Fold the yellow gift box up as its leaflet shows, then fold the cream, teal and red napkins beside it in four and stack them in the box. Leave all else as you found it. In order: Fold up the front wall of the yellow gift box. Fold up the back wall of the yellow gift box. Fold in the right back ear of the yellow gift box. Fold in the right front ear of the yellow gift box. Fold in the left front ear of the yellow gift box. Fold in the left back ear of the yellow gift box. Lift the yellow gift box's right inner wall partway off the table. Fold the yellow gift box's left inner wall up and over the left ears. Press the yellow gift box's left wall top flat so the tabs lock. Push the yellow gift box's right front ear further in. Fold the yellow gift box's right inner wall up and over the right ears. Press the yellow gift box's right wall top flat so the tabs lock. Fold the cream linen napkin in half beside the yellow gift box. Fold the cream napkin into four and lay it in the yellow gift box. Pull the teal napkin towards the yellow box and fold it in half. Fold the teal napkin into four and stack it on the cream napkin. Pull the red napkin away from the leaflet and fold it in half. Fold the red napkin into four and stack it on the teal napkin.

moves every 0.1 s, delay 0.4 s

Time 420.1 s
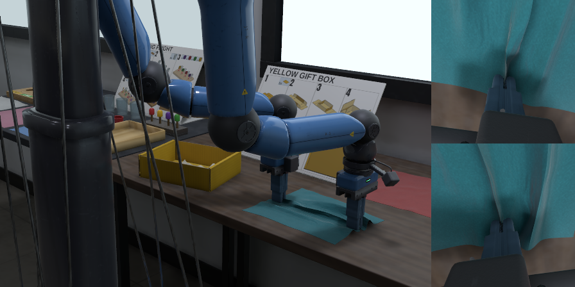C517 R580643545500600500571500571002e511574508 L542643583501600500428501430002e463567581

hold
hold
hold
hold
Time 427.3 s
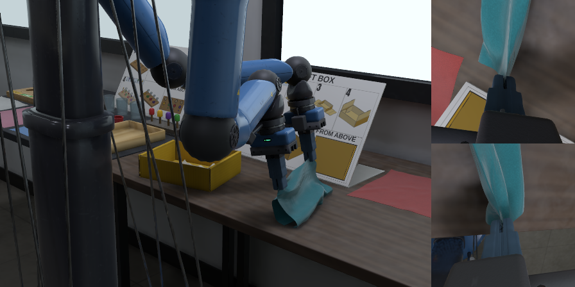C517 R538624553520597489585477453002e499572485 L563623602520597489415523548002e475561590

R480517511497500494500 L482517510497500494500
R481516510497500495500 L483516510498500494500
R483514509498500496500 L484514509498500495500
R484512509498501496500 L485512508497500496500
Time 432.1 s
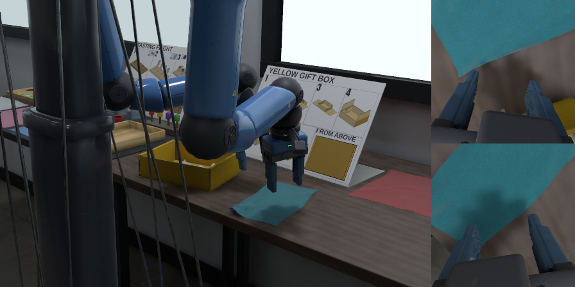C517 R544628568504599515590490542060e498573491 L528627603515599494410512459059e443573584

R505499508499485502503 L502500487497486501503
R504499508499485503500 L504500487497485501500
R503500508499485503504 L505500487497485501503
R502500508498485503500 L506499487497485501500
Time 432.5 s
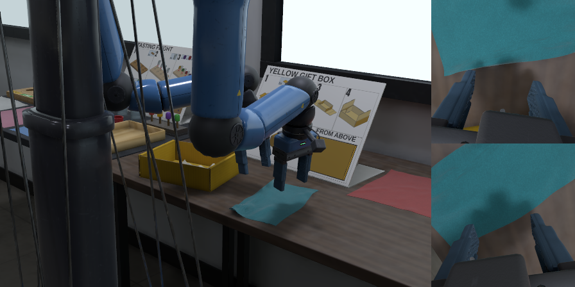C517 R548628572496599515578494562066e502574498 L528628597514599493422507438066e442573583

R501502507498486502504 L506501489497486501504
R500512504499492501500 L504512493498492500500
R500521501 L502522497500498500500
R499516500500500499500 L500516499
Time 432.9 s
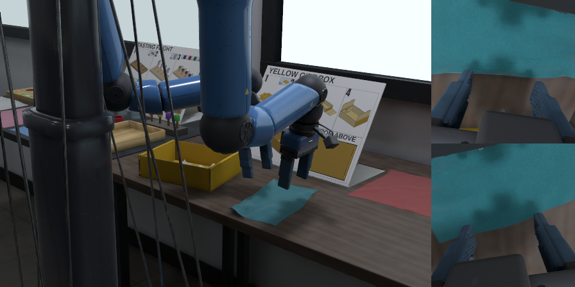C517 R549628575490599512564497577073e506574505 L530628592514599492435503424072e443573582

R499505500500500499500 L500505500500500500500
hold
hold
hold
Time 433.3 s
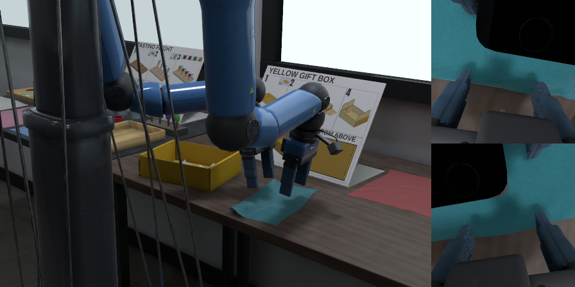C517 R549633577486599509553500585077e509574509 L532633589514599492446500416076e444573582

hold
R499508499 L499508499
R498517499 L498516499
R499517499 L498517499
R500512500 L499513500
R500509500 L500509500
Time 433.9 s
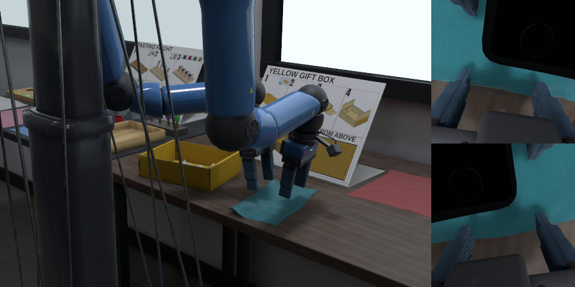C517 R549634577487599509553500585077e509574508 L532634589514599492446500416076e444573582

R500506500 L501506500
R500503500 L500503500
R500502500 L500502500
hold
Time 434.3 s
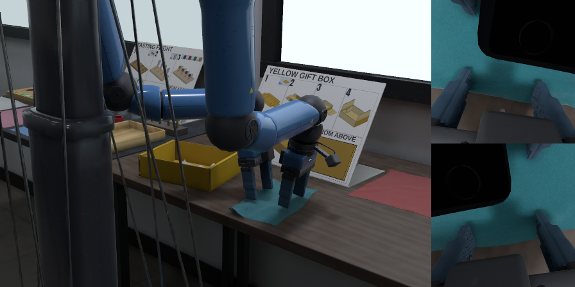C517 R549641577487599509553500585077e509574508 L531641588514599491446500416076e444573582

hold
R500502500500500500496 L500502500500500500496
hold
hold
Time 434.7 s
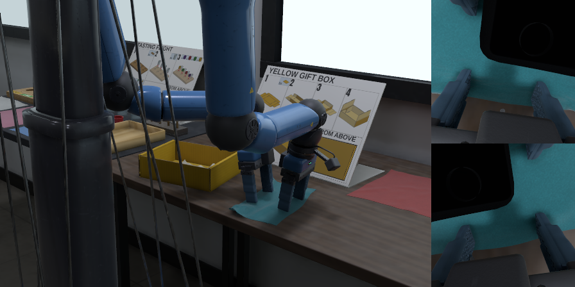C517 R549643577487599509553500585077e509574509 L531643588514599491446500416076e445573582

R500501500500500500496
hold
L500502500500500500497
hold
hold
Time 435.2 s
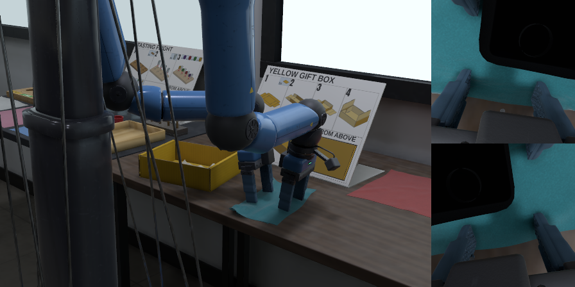C517 R549643577487599508553500585073e509574509 L531643588514599491446500416076e445573582

hold
hold
hold
hold
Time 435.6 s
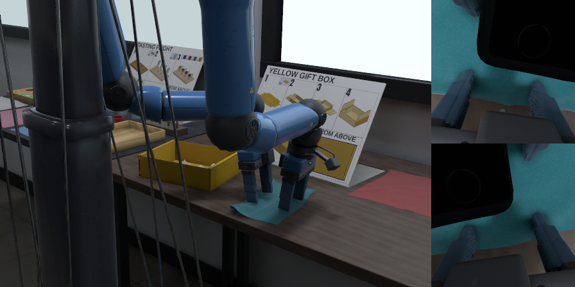C517 R549643577487599508553500585070e509574509 L531643588514599491446500416069e445573582

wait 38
R500502499500500500496 L500502500500500500496
hold
hold
hold
R500501500500500501496
L500502500500500500496
hold
hold
R500502500500500500496 L500502500500500500496
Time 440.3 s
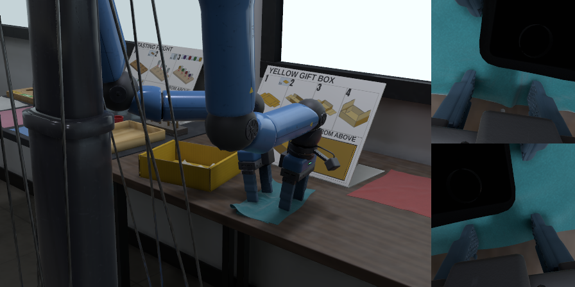C517 R549643577487599508553500585063e509574509 L531643588514599491446500416065e445573582

hold
R500502500500500500496 L500502500500500500497
hold
R500502500500500500496 L500502501500500500496
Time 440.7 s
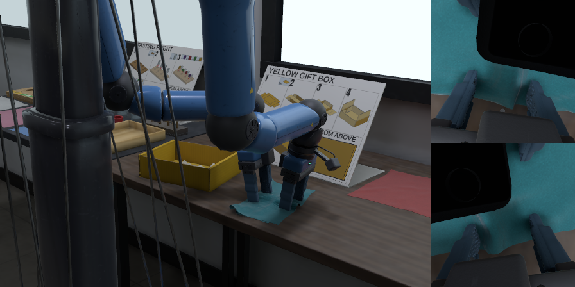C517 R549643577487599509553500585059e509574509 L531643588514599491446500416058e445573582

hold
R500502500500500500497 L500502500500500500497
hold
R499501499500500500496 L500502500500500500496
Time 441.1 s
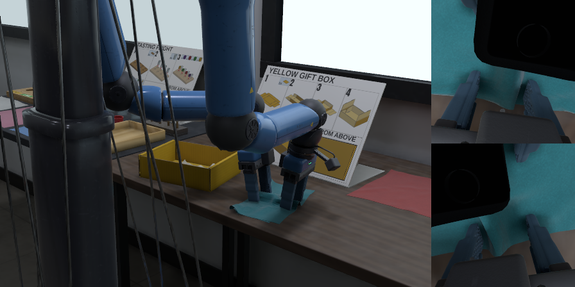C517 R549643577487599509553500585051e509574509 L531643588514599491446500416051e445573582

hold
R500502500500500500497 L500502500500500500496
hold
R500501500500500501496 L499502501500500500496
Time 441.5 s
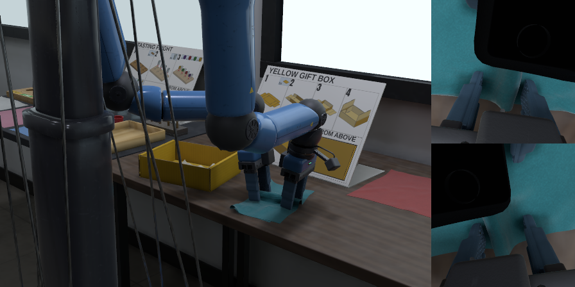C517 R549643577487599508553500585045e509574509 L531643588514599491446500416045e445573582

hold
R500502500500500500496 L500502500500499500497
hold
hold
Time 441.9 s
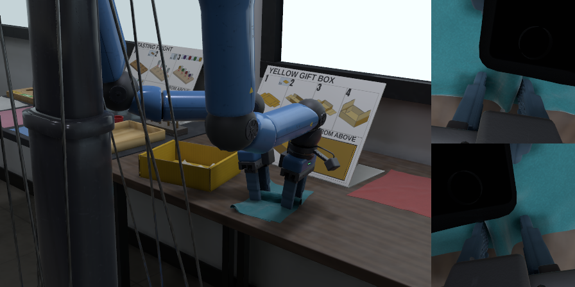C517 R549643577487599508553500585038e509574509 L531643588514599491446500416037e445573582

R500502500500500500496 L500502500500500500496
hold
R500501500500500500497 L500502500500500500497
hold
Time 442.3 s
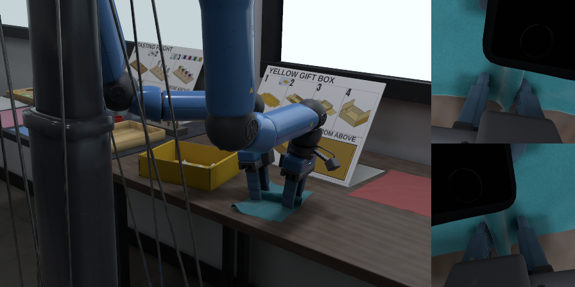C517 R549643577487599509553500585034e509574509 L531643588514599491446500416034e445573582

hold
R500502500500500501496 L500502500500501500496
hold
R500502500500500500497 L500502501500500500497
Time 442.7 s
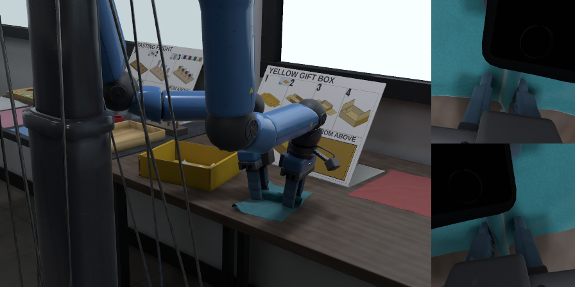C517 R549643577487599509553499585027e509574509 L531643588514599491446500416027e445573582

hold
hold
hold
R500502499500500500496 L500502500500500500496
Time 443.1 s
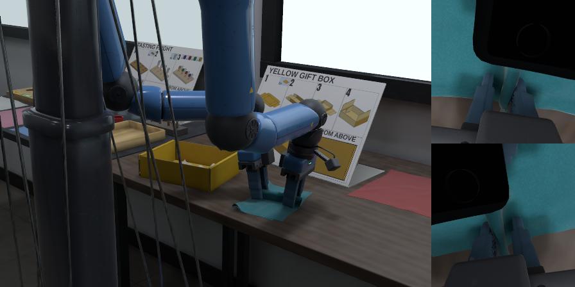C517 R549643577487599509553500585021e509574509 L531643588514599491446500416021e445573582

hold
L500502500500500500497
hold
hold
hold
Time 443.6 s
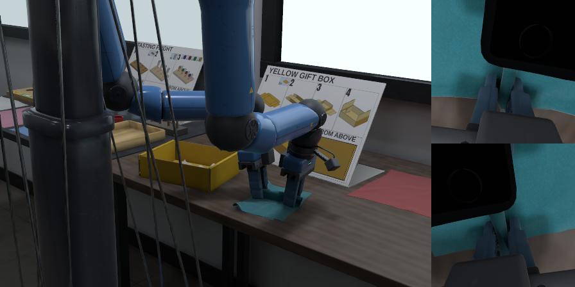C517 R549643577487599509553499585017e509574508 L531643588514599491446500416017e445573582

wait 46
R500502500500500500496 L500502501500500500496
hold
hold
R500502500500500501497 L500502500500500500497
hold
R500502499499500500497 L500502500500500500497
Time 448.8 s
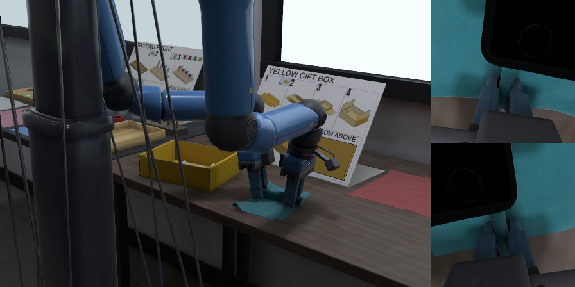C517 R549643577487599509553499584016e509574508 L531643588514599491446500416013e445573582

hold
R500502500
hold
R500502500500500500497 L499502500500500500497
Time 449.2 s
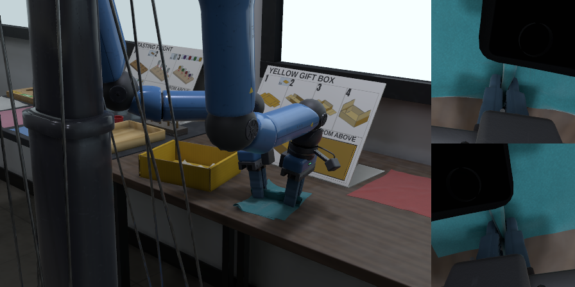C517 R549643577487599509554499584008e509574508 L531643588514599491446500416004e445573582

hold
hold
R500500500 L500499500500500500506
R500496500 L500496500
R500492500500500501506 L500492500
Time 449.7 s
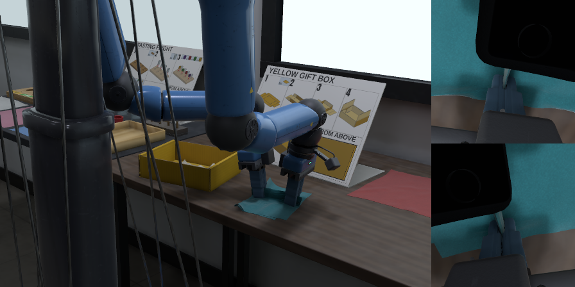C517 R549642577487599509553499584006e509574508 L531642588514599492446501416003e445573582

R500488500 L499487500
R500483500500500500500 L499483500
R499480500 L499481500
R499479500 L500479500
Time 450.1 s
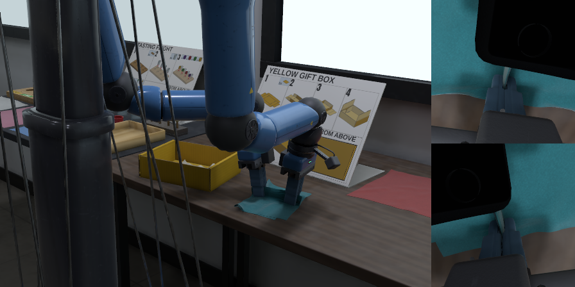C517 R549641577487599509553500585006e509574508 L531641588514599492446501416003e444573582

R500480500 L500480500
R501487500 L500488500
hold
R500500500
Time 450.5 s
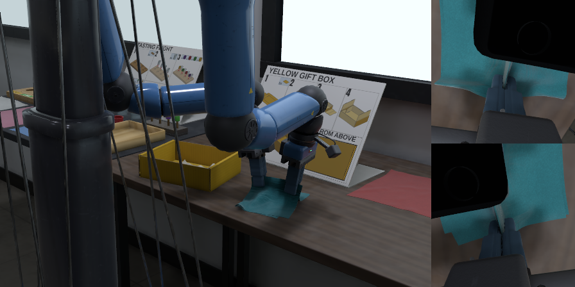C517 R549634577487599509553500584006e509574508 L531634588514599492446501416003e443573582

hold
R500498500 L500498500
R500487500501500499500 L500487500501500500500
R500476500502500499500 L500476500502500499500
R499472499502500499500 L499471500502500499500
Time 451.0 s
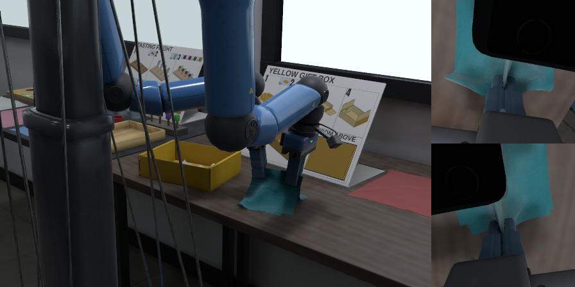C517 R549629577487599509553500585006e509574508 L531629588514599492446501416003e443573582

R499471500503500498500 L499471500503499498500
R498471502504500497500 L498471502505499497500
R495471504505500497500 L495471504506500497500
R491472507506500497500 L491472508506500497500
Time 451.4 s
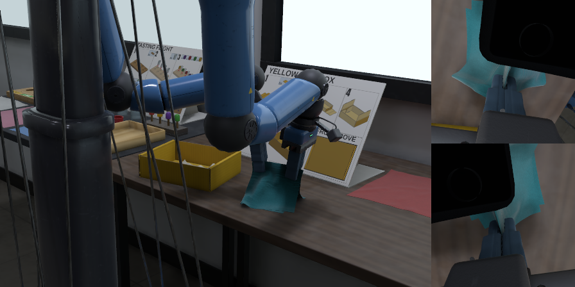C517 R549624577488599510553498585006e508574507 L531624588515599493446502416003e443573581

R487474510506499497500 L487474511505500497500
R483476514505499497500 L482477513505499497500
R480479517505499497500 L479480516506499497500
R477484519505499497500 L476485518505499497500
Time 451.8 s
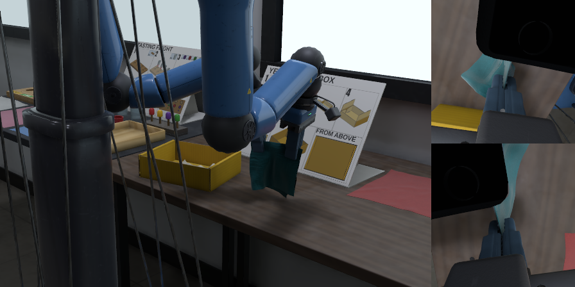C517 R548611578492598516553490584006e507574506 L530610589519598500447510416003e442573581

R474489520505499498500 L474489520504499498500
R472494521 L472494521503499499500
R471498522501499499500 L471498521
R470499523 L470500523
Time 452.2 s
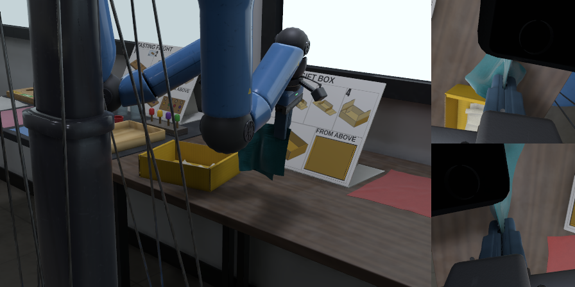C517 R541600584497597524551481584006e507574505 L523600595524597508448520417003e435574580

R469500525 L469500525
R468500525 L468500525501499500500
R468500525501499501500 L468500524
R468500524 L468500524500499500500
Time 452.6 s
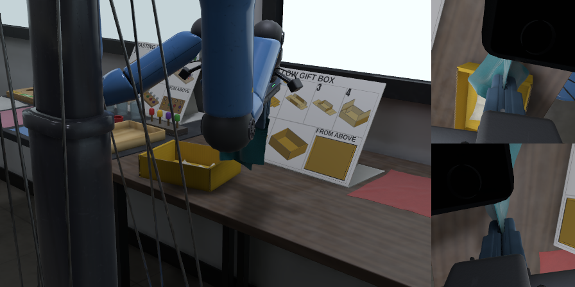C517 R530597592499596528550476583006e508574507 L512597603526596512450524417003e425574578

R468500524 L468500524500499500500
R469500524500499500500 L469500523
R472500523 L471501522
R475500520 L475500520501499500500
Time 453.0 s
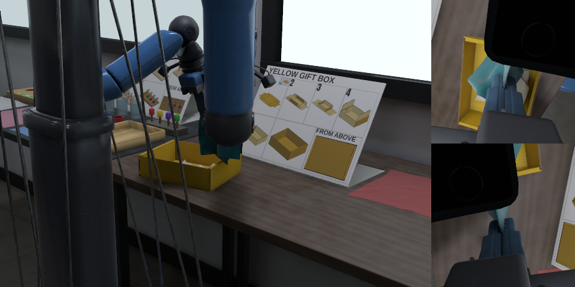C517 R514597605499596529549475584006e508574515 L496597615526596513450525417003e417573573

R477500518 L477500518
R481500514500499501500 L481500514500499501500
R486499510 L486500510
R493499505 L493500506
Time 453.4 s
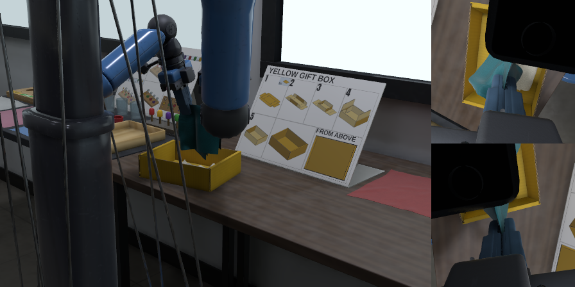C517 R501597615499596529548475584006e506572525 L482597626527596512451525416003e415573566

L498500502
R500500500
hold
hold
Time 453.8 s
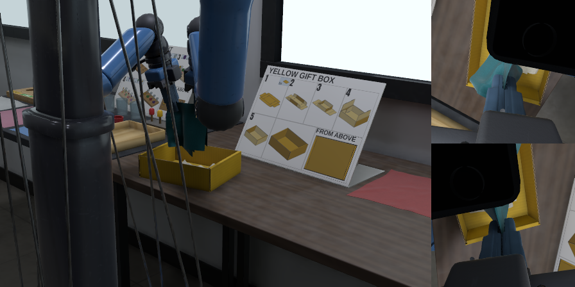C517 R492597622498596529548476584006e503571532 L474597632526596513452524416003e418573564

hold
hold
hold
hold
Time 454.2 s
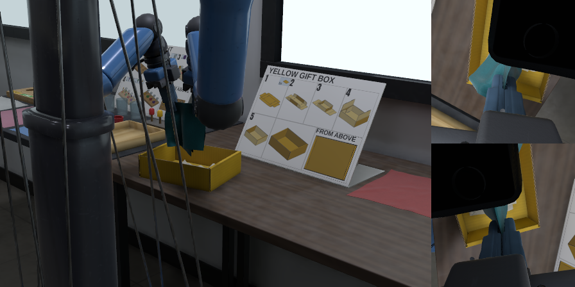C517 R492597622498596529548476584006e503571532 L474597633526596513452524416003e418573564

hold
hold
hold
R500501500502503504500 L501498501502503504500
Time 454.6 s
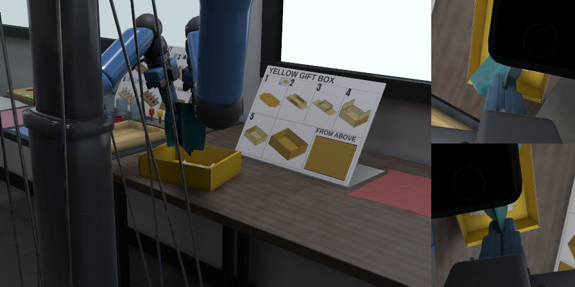C517 R492597622498596529548476584006e503571532 L474597633526596513452524416003e418573564

R500503499504505509500 L502495503505505509500
R500504499506506511500 L503494503506506511500
R500503500506506511500 L503494503506506511500
R500503500506506511500 L503495503506506510500
R499503500507506510500 L503495503506506510500
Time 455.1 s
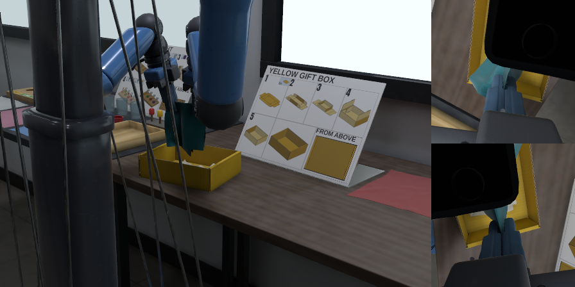C517 R492597622496595530550476583006e504571531 L474597633524596514450524417003e418573565

R498503500507506510500 L503495503506506510500
R498504500507506510500 L503495502507506510500
R499504501507506510500 L504495502507506510500
R498503501507506510500 L504494502507506509500
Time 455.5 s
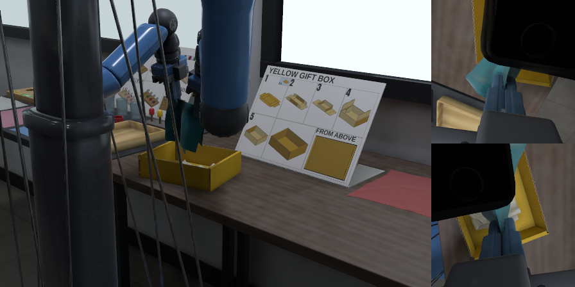C517 R492599622484591539561478576006e506573524 L475594635509597521438523425003e420574571

R498502501508506510500 L504495501508505509500
R498503501508506509500 L504496501508505509500
R498503501508505509500 L504495501508506509500
R498503502508505509500 L503495501508506509500
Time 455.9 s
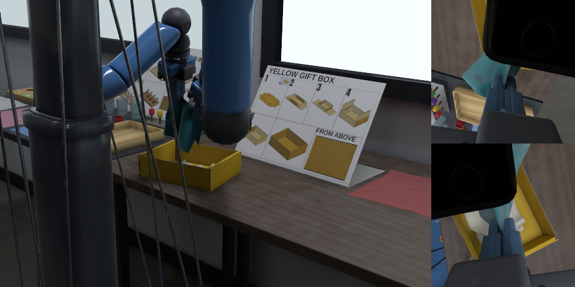C517 R491600622475583550571480568006e507574516 L477592636497595531429520433003e422574575

R498503502508506508506 L504496501508506508500
R497503502509506508500 L504496501509505508500
R497503503509505508500 L504496500509505508500
R498502502509505507500 L504496500508505507500
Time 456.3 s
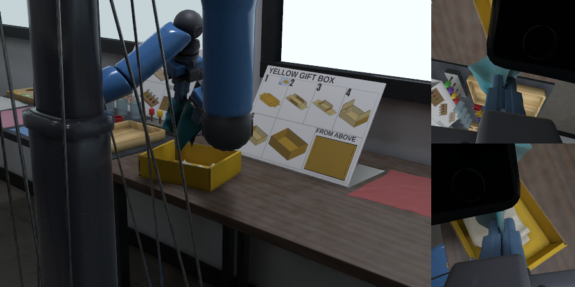C517 R490602623468572562579484559006e507574508 L478590636487589543421517442003e423574577

R499501501506503505500 L502498500505503504500
hold
hold
hold
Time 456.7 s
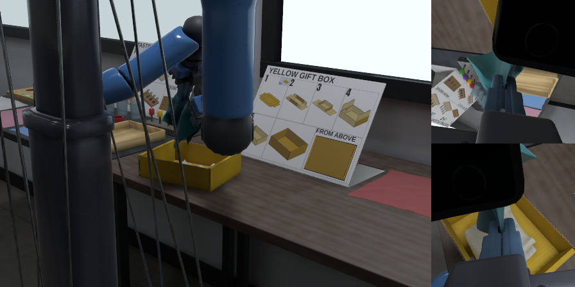C517 R489603624466559574586487550006e507574501 L480588636480580556414513451003e424574578

hold
L500499500
R500499500
hold
